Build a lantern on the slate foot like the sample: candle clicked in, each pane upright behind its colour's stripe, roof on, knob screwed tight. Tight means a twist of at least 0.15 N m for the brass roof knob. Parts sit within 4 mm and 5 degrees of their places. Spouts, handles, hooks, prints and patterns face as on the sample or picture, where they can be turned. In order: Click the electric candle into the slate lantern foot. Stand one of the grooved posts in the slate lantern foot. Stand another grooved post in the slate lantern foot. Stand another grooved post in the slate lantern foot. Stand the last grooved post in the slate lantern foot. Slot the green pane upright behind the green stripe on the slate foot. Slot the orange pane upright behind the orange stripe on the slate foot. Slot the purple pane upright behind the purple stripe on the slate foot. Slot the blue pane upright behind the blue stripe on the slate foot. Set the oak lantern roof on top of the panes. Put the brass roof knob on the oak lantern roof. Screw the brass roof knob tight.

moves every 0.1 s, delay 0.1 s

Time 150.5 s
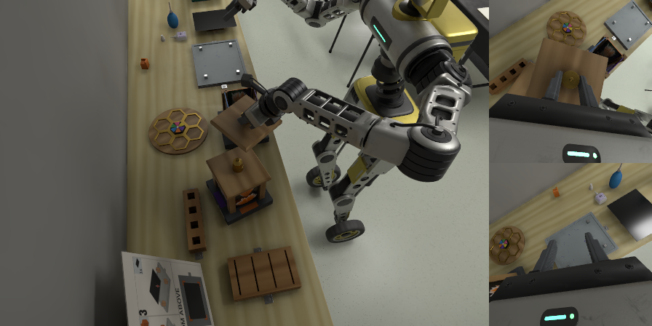C558 R482683531430571511516500599054e573691542 L499675401459579545573500568031e577620327

L497518547500516501500e469505523
L497518548500516500500
L497517548501516500500
L497517547501516500500
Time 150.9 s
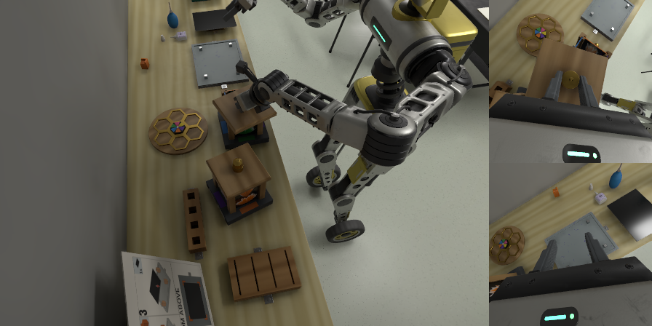C558 R482683531430571511516500599054e573691542 L498684422471579554588500548031e563624338

L497517546500515500500
L497517544500515500500
L497516539500513500500
L498514526500509501500
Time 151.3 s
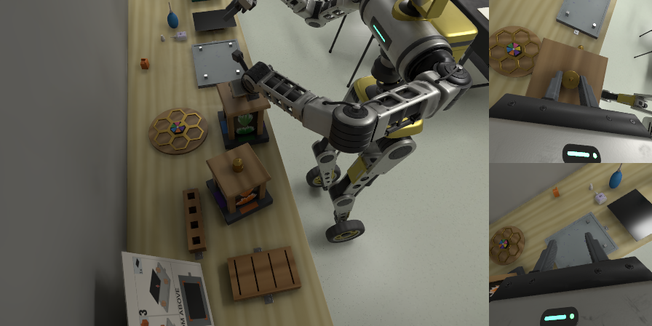C558 R482683531430571511516500599054e573691542 L497690438482579559595499530031e552633352

L500512513500504501500
L500506504
hold
L500499499500500500500
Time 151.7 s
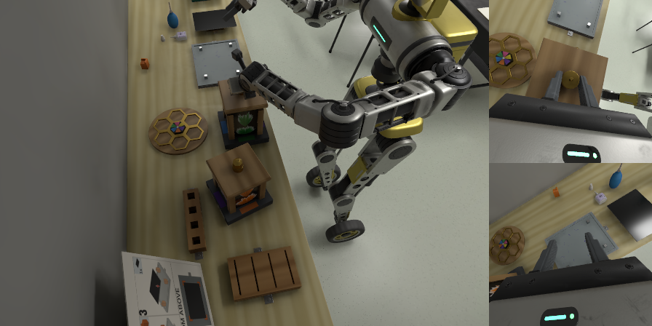C558 R482683531430571511516500599054e573691542 L497694442484579559596500526031e551636355

hold
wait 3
L500506500
L499513500
L499514500
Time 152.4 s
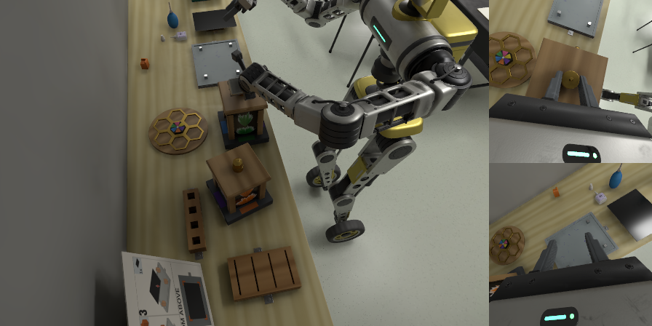C558 R482683531430571511516500599054e573691542 L497697442484579559596500527031e551637355

L500511500
L501509500
L500507500
L500504499
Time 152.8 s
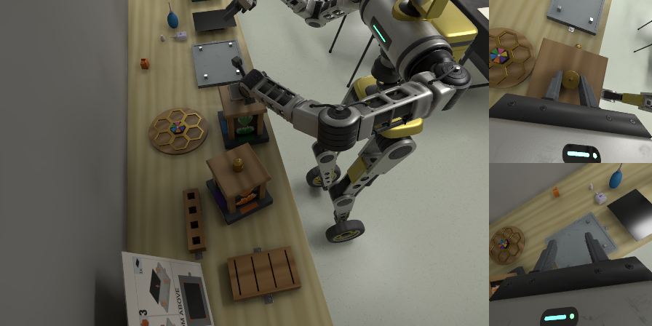C558 R482683531430571511516500599054e573691542 L497701442484579559596500527031e550640355

hold
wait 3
R504500497499502499500e500498502 L500503500500500500519
R509500493498505498500e500496504
R515501487496508496500e498491508
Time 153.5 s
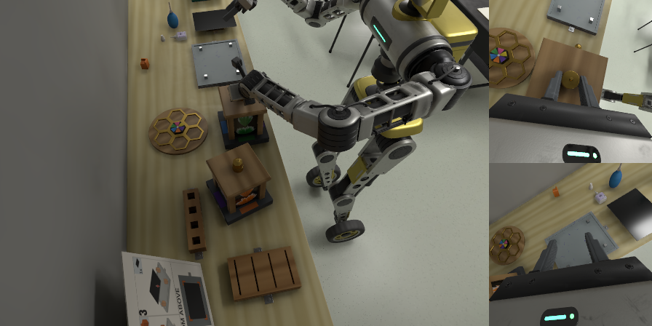C558 R483683530431571512518501598054e573690543 L497701442484579559596500527050e551640355

R521502482494512493500e495487511 L500500500
R525501479493514492500e492485510 L500493500
R526501478493514492500e490485508 L500483499
R527502477493514492500e487486505 L500471497500498500500
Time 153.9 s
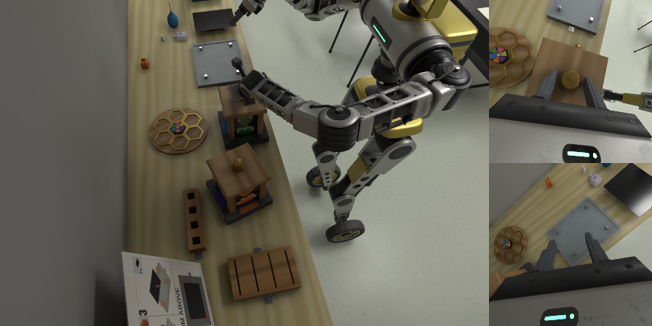C558 R492684522441579517536507593054e570684547 L497699442484579559596500527050e551638355

R527502477492515492500e485487503 L500465493500496500500
R525502476492515492500e484479507 L500473483500492501500
R523505476492515492500e484469512 L500486473501487501500
R518510477492515492500e484471509 L499494466501483501500e517480475
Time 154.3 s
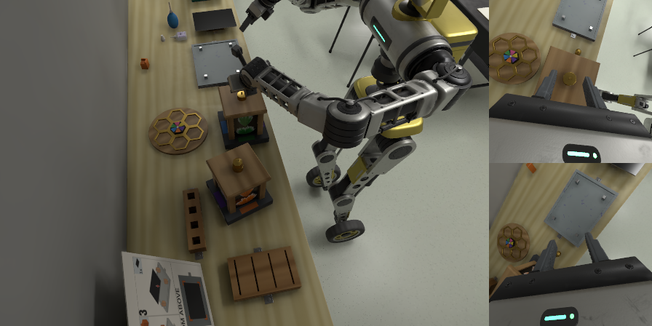C558 R504685512454587519556512582054e564675551 L497687436477579557593501535050e555629348

R513515478492515491500e484481500 L499497462501481501500e519479478
R505520478492515491500e484495491 L500498461501481501500
R499525478492515492500e485503487 L500499461501481501500
R493531477492515492500e486503487 L499499461501481501500
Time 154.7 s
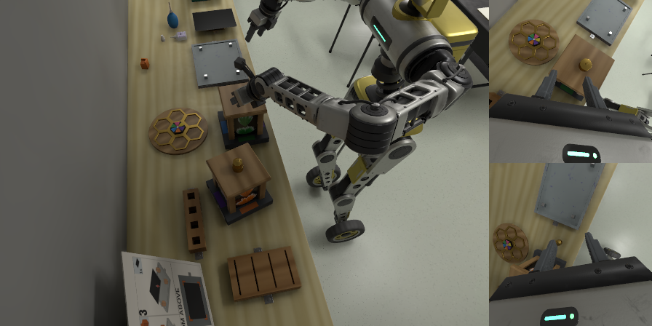C558 R508692502470594518575512565054e557671548 L496686420461577550580502560050e563621339

R488535478492515492500e486500488 L500499461501481501500
R485537479492515492500e485498487 L500499461500481502500
R484538479493514492500e486503485 L500499461500481502500
R483538479493514493500e488511479 L500498460501481501500
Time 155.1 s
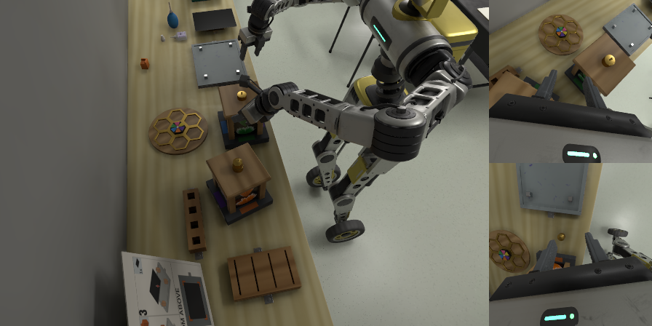C558 R501710492487598511590508543054e550671542 L496685401444575536557503582050e572617332

R483538478492515493500 L500498460501480501500
R484538479493514493500 L501499460501480501500
R485535482494512494500 L501499460501481501500
R490527488496508496500 L501498460501481501500
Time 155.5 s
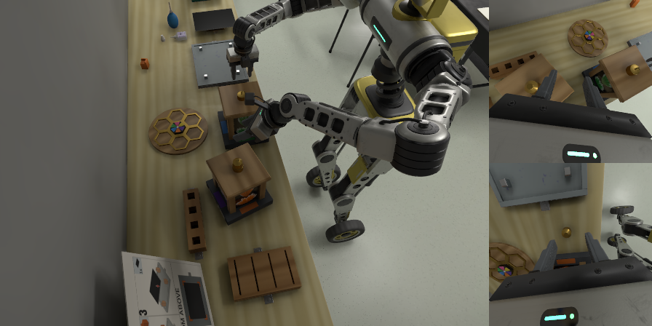C558 R495724484498600503597502524054e546678531 L496685385436574521534502594050e580620325

R496519494497504499500 L501498460501481502500e516504490
R499510498 L502498460501481502500
R500503500500500500500 L502498460500481501500
L502499461500481501500
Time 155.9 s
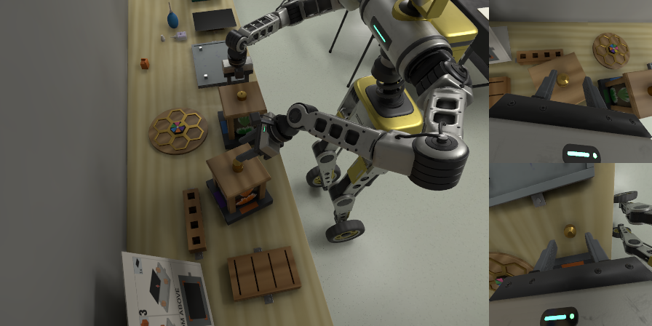C558 R493731481500600500598500519054e547680529 L496684368430572503506501600050e587623320

L501499464501483501500
L501499473501487501500e508501496
L501499483500492501500e505498498
L501499492
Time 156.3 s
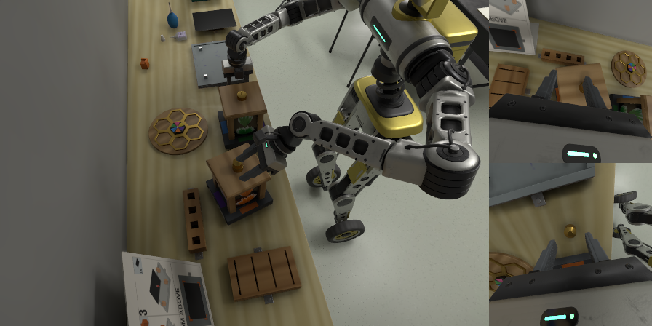C558 R493731481500600500598500519054e546680529 L496683353430571488482500598050e590624318

L500500498500499500500
hold
hold
hold
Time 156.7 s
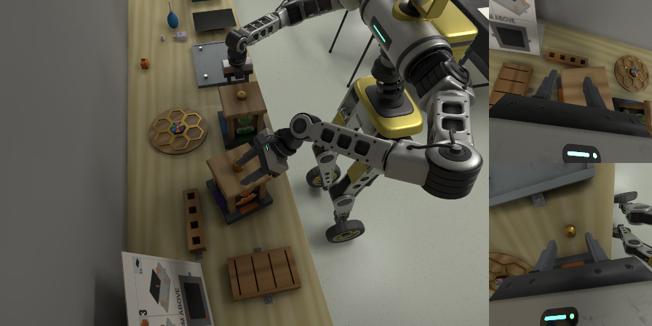C558 R493731481500600500598500519054e546680529 L496683353430571487481500598050e590624318

hold
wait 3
R499506500
R499514500
R500524500
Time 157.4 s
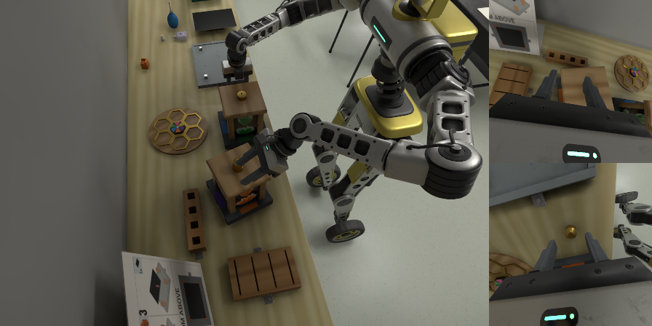C558 R493734481500600500598500519054e547681529 L496683353430571487481500598050e590624318

R501528500
R501524500
R500516500
R500508500
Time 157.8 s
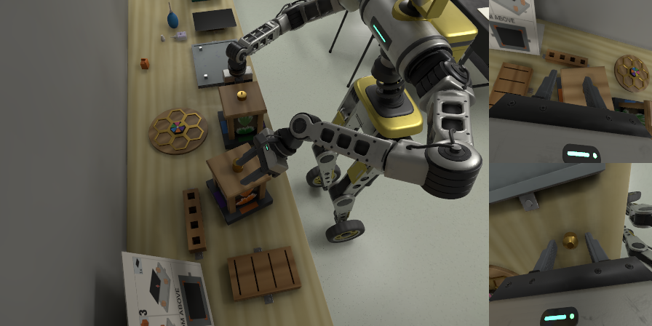C558 R493744481500600500598500519054e548684527 L496683353430571487481500598050e590624318

hold
hold
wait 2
R500500500500500500460
R500500500500500500460
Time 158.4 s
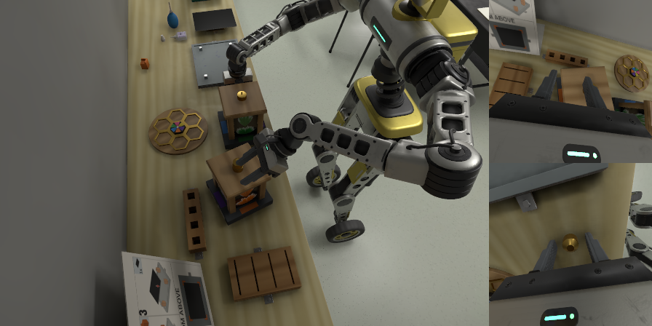C558 R493745481500600500598500519049e548684527 L496683353430571487481500598050e590624318

R500500500500500500467
hold
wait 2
R500496500
R500489500
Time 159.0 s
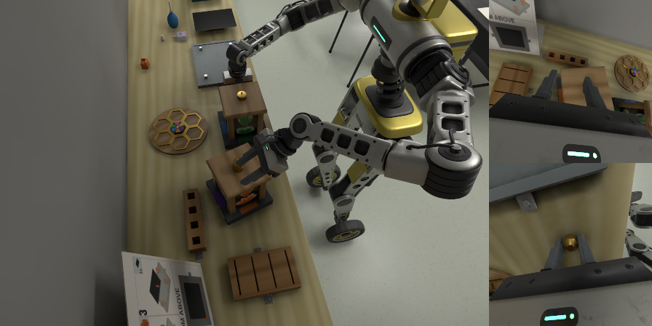C558 R493744481500600500598500519028e548684527 L496683353430571487481500598050e590624318

R499477498
R500464496
R501454493
R502451490
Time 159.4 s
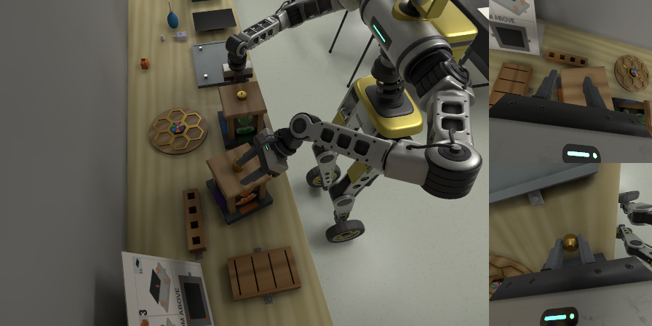C558 R493730480500600500598500519028e546680529 L496683353430571487481500598050e590624318

R501450488500499500500
R501449487e483476497
R502449486500499500500e480466500
R502450486500499499500e479461499
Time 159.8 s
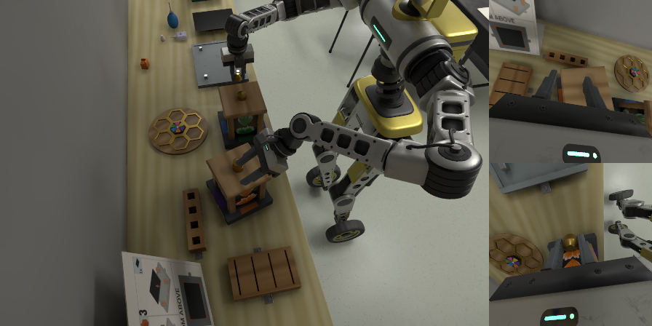C558 R493708474499600500598501520028e539670528 L496683353430571487481500598050e590623318

R503453481500498499500e480461494
R503456474e481461488
R504466464500498500500e482464481
R506478456499497500500e483468473
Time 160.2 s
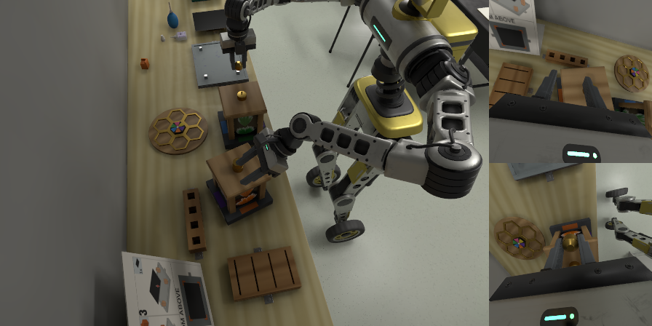C558 R495689463500600500597500523028e530653523 L496683353430571487481500598050e590624318

R506490453499497500500e486474470
R505498454500497500500e489484466
R504503463500497500500e493495470
R504506475
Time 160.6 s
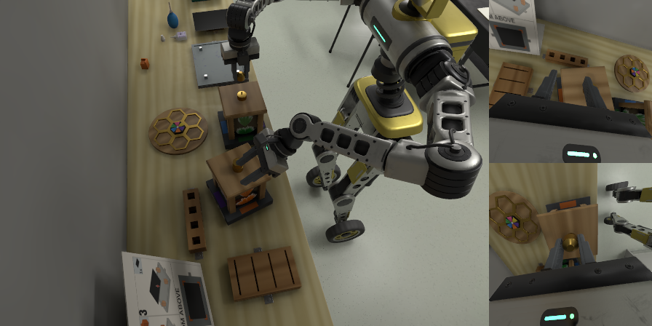C558 R497687444500600501596500527028e525646509 L496683353430571487481500598050e590623318

R502506488
R500503496
hold
hold
hold
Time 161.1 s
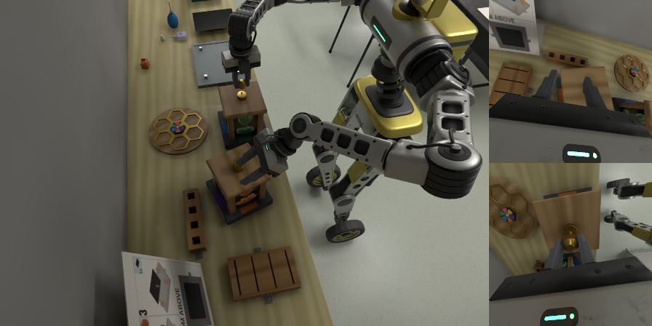C558 R497689441500600500596500528028e524646506 L496683353430571487481500598050e590623318

hold
R500505500
R500511500
R500514501
R500514501
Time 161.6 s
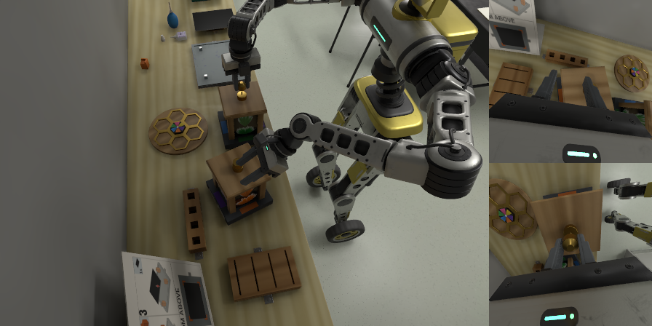C558 R497693441500600500596500528028e525648506 L496683353430571487481500598050e590623318

R500512500
R500509500
R500507500
R500505500
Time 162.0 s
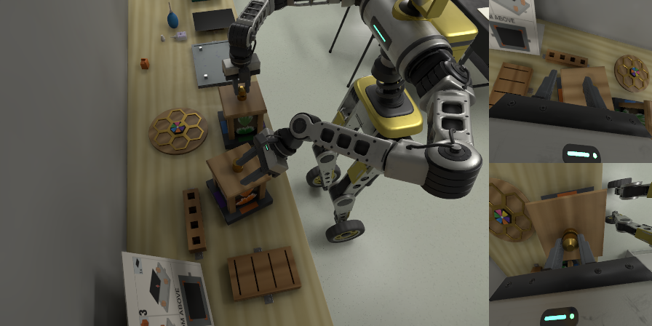C558 R497697441500600500596500528028e525650507 L496683353430571487481500598050e590623318

R500503500
hold
hold
R500503500500506500507
R500503500500512500500
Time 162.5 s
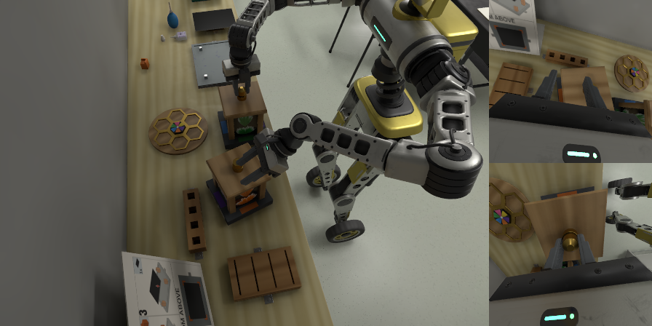C558 R497697441500600500596500527028e525651507 L496683353430571487481500598050e590623318

R500503500500515500500
R500503500500514500500
R500503500500509500500
hold
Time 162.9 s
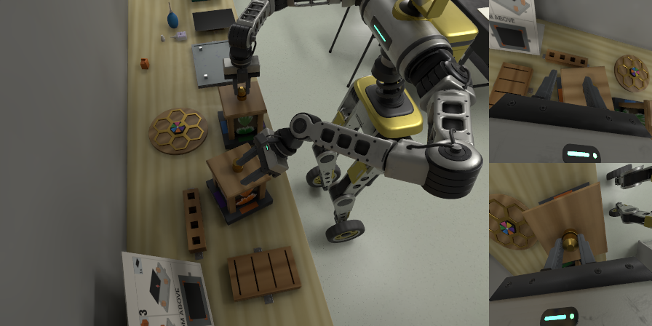C558 R497697441500600500600500507028e525651507 L496683353430571487481500598050e590623318

hold
R500503500500487500510
R500503500500472500509
R500501500500460500500
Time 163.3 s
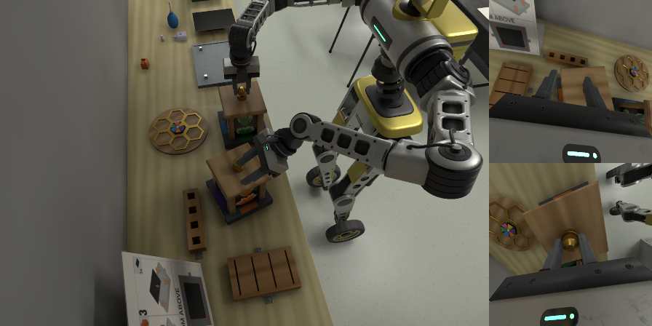C558 R497698441500600500598500519038e525651507 L496683353430571487481500598050e590624318

R500499500500452500500
R500499500500448500500
R500500500500447500500
R500500500500447500500
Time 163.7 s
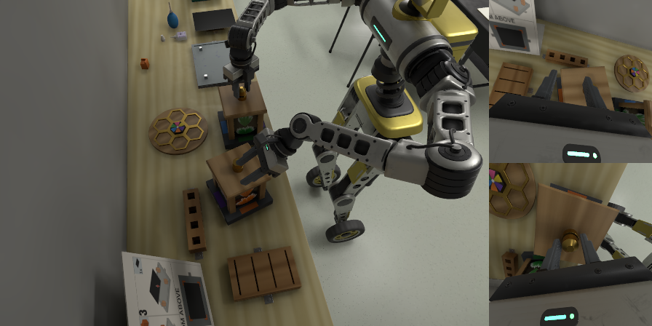C558 R497698441500600500561500579037e525649507 L496683353430571487481500598050e590623318

R500500500500447500500
R500499500500447500500
R500499500500447500500
R500500500500447500500
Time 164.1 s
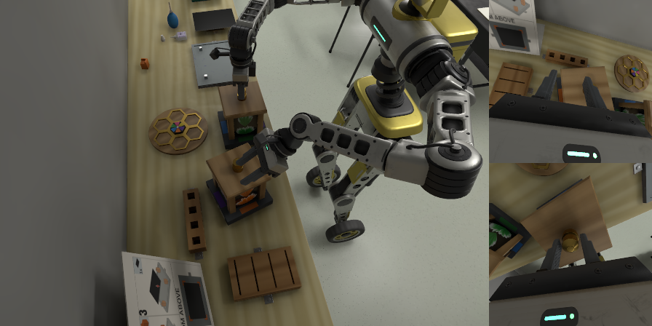C558 R497698441500600500486500599037e525648507 L496683353430571487481500598050e590623318

R500500500500447500500
R500500500500447500500
R500500500499447500500
R500500500500447500500
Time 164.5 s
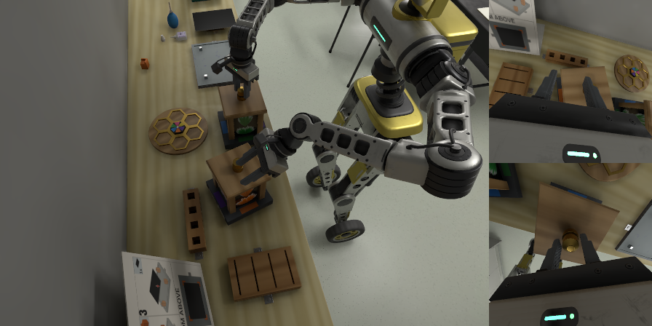C558 R497698441500600500420500559037e525647507 L496683353430571487481500598050e590623318

R500500500500447500500
R500500499500447500500
R499500500500447500500
R500499500500447500500
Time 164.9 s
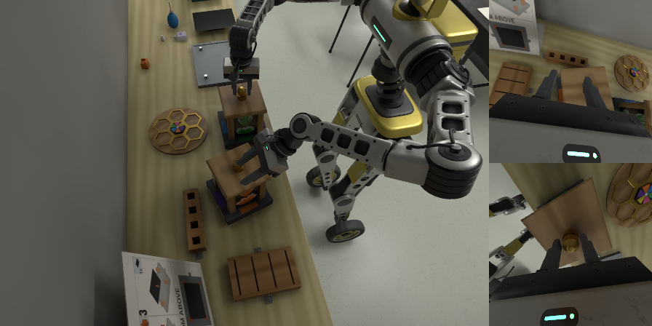C558 R497698441500600500401500484037e524646507 L496683353430571487481500598050e590623318

R500499500500447500500
R500500500500447500500
R500500500500447500500
R500500500500447500500
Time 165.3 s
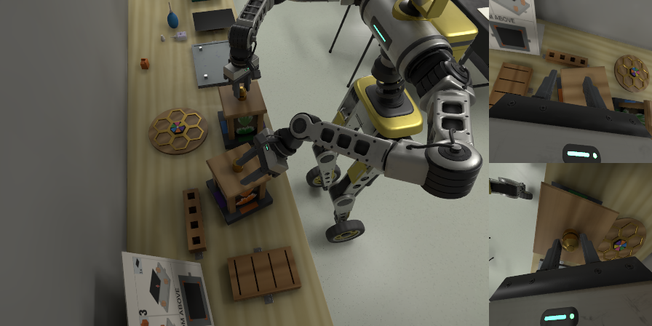C558 R497697441500600500442500418037e524645508 L496683353430571487481500598050e590623318

R500500500500447500500
R500500500500447500500
R500499500500447500500
R500499500501447500500
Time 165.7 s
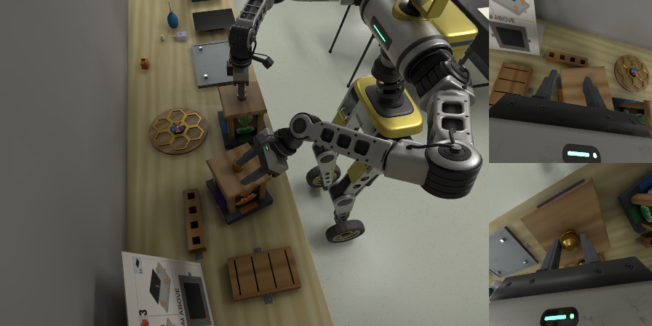C558 R497697440500600500518500402037e524644508 L496683353430571487481500598050e590623318

R500500500501448500500
R500500500500456500500
R500500500500466500500
R500500500500481500500
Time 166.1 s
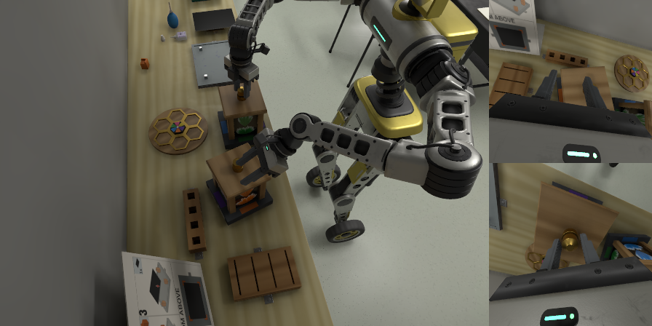C558 R497697441500600500577500437037e524643507 L496683353430571487481500598050e590623318

R500500500500493500500
hold
hold
R500500500500501500497
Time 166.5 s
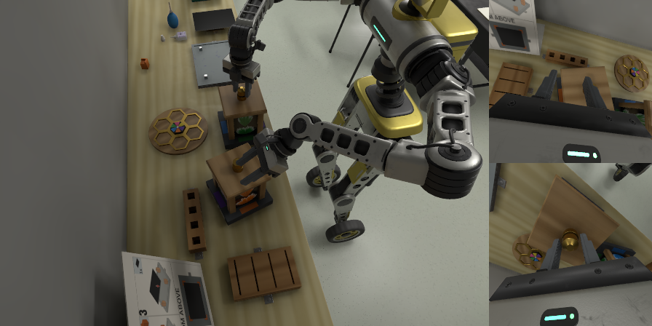C558 R497697441500600500584500446037e524643507 L496683353430571487481500598050e590623318

hold
R500500500500500500497
hold
R500500500500500500497
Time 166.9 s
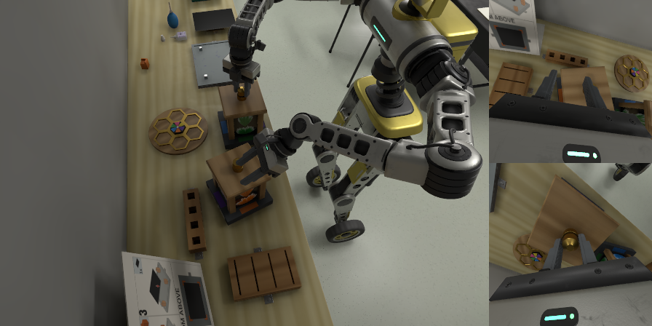C558 R497697441500600500584500446031e524643507 L496683353430571487481500598050e590623318

hold
R500500500500500500497
hold
R500500500500502500497
R500500500500513500500
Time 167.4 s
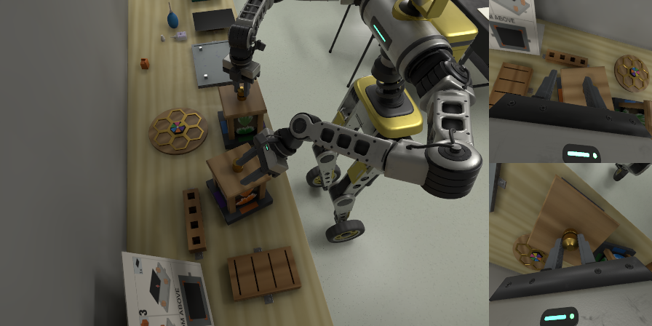C558 R497697441500600500584500445028e524643507 L496683353430571487481500598050e590623318

R500500500500527500500
R500500500500540500500
R500500500500548500500
R500500500500552500500
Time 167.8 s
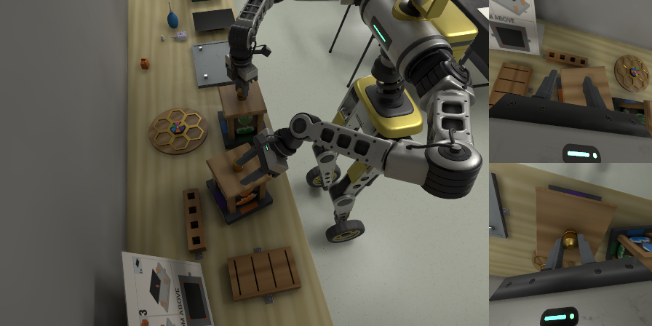C558 R497697441500600500543500410028e524644507 L496683353430571487481500598050e590623318

R500500499500553500500
R500500499500554500500
R500500500500554500500
R500500500500553500500
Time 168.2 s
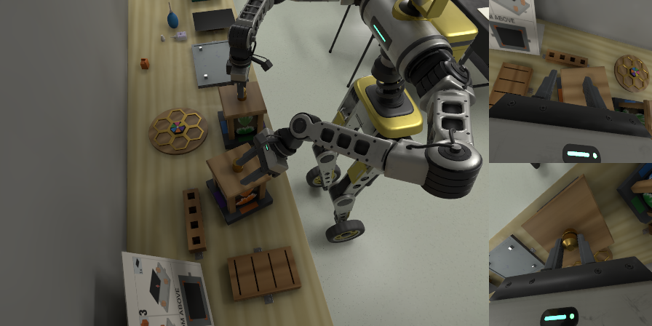C558 R497697440500600500464500407028e524645507 L496683353430571487481500598050e590623318

R500500500500553500500
R500500500500553500500
R500500500500553500500
R500500500500553500500
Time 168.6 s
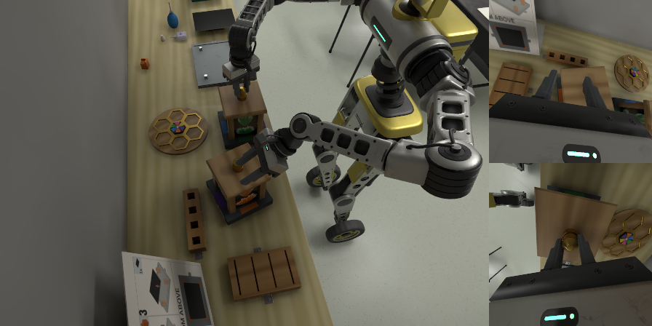C558 R497697440500600500408500460028e524646507 L496683353430571487481500598050e590623318

R500500500500553500500
R500500500500553500500
R500500500500553500500
R500500500500554500500
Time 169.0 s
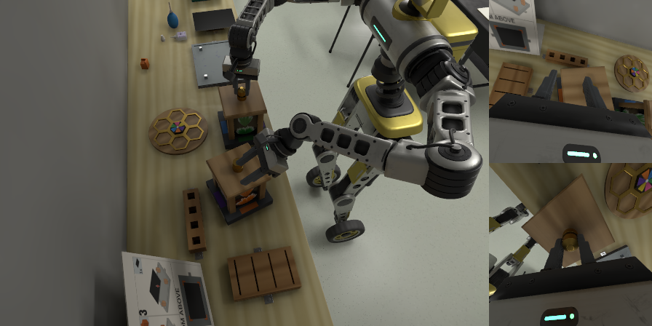C558 R497697440500600500407500537028e525647507 L496683353430571487481500598050e590623318

R500500500500554500500
R500500500500553500500e500498501
R500500500500553500500
R500500500500553500500
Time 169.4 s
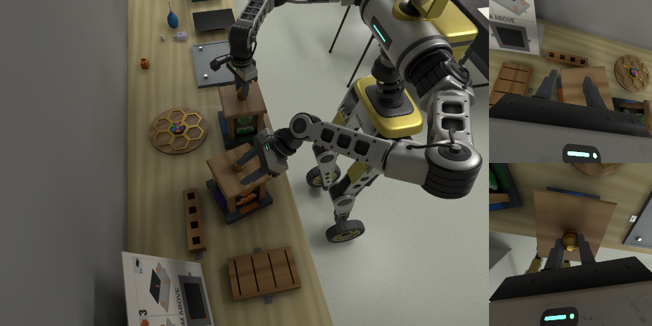C558 R497697440500600500462500593028e525647507 L496683353430571487481500598050e590624319

R500500500500553500500
R500500500500553500500
R500500500500553500500
R500500500500553500500
